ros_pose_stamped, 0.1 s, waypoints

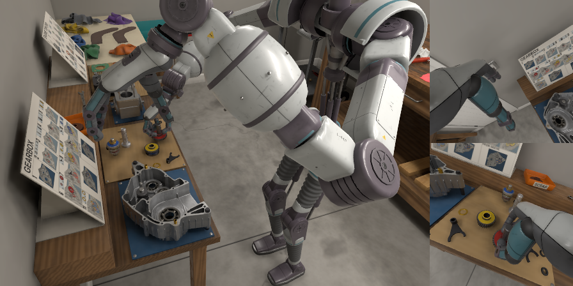R 579 -298 32, -7 28 -96, 100 2 -7, 9, tips 24 37 134, 26 78 136, 9 56 79. L 729 302 521, 0 0 -100, -100 0 0, 119, tips 22 14 152, 30 -130 154, 6 -130 154. Base. Camera 773 871 895, -29 -74 -61, -94 35 3
right_pose: {position: {x: 0.5792, y: -0.2982, z: 0.0318}, orientation: {x: -0.697, y: -0.701, z: -0.074, w: 0.127}}
right_gripper: {position: 0.0094}
right_thumb: {thumb_x: 0.0244, thumb_y: 0.0371, thumb_z: 0.1339}
right_index: {index_x: 0.0261, index_y: 0.0778, index_z: 0.1360}
right_middle: {middle_x: 0.0088, middle_y: 0.0559, middle_z: 0.0787}
left_pose: {position: {x: 0.7292, y: 0.3023, z: 0.5212}, orientation: {x: 0.707, y: -0.707, z: 0.000, w: 0.003}}
left_gripper: {position: 0.1190}
left_thumb: {thumb_x: 0.0215, thumb_y: 0.0136, thumb_z: 0.1519}
left_index: {index_x: 0.0299, index_y: -0.1296, index_z: 0.1536}
left_middle: {middle_x: 0.0058, middle_y: -0.1301, middle_z: 0.1545}
base: {forward: 0.0000, left: 0.0000, turn_left: 0.000}

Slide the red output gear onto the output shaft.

right_pose: {position: {x: 0.5790, y: -0.2975, z: 0.0279}, orientation: {x: -0.695, y: -0.700, z: -0.085, w: 0.139}}
right_gripper: {position: 0.0000}
right_thumb: {thumb_x: 0.0268, thumb_y: 0.0552, thumb_z: 0.1250}
right_index: {index_x: 0.0291, index_y: 0.0618, index_z: 0.1278}
right_middle: {middle_x: 0.0088, middle_y: 0.0559, middle_z: 0.0788}
left_pose: {position: {x: 0.7295, y: 0.3026, z: 0.5206}, orientation: {x: 0.707, y: -0.707, z: 0.000, w: 0.001}}
base: {forward: -0.0003, left: 0.0009, turn_left: 0.000}
